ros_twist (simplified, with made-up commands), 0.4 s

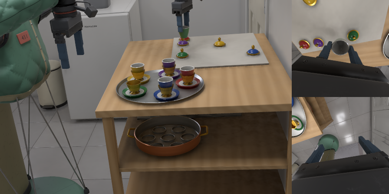R 513 -431 243, 0 0 -100, 0 -100 0, 110. L 741 306 125, 0 1 -100, -34 -94 -1, 53. Base. Camera 972 -1501 594, -21 89 -40, 98 19 -9

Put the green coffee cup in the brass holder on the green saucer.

right_twist: {linear: {x: 0.000, y: -0.002, z: -0.001}, angular: {x: 0.00, y: 0.00, z: 0.00}}
right_gripper: {position: 0.110}
left_twist: {linear: {x: -0.067, y: -0.232, z: 0.010}, angular: {x: 0.00, y: 0.00, z: 0.00}}
left_gripper: {position: 0.043}
cmd_vel: {linear: {x: 0.000, y: 0.000}, angular: {z: 0.000}}
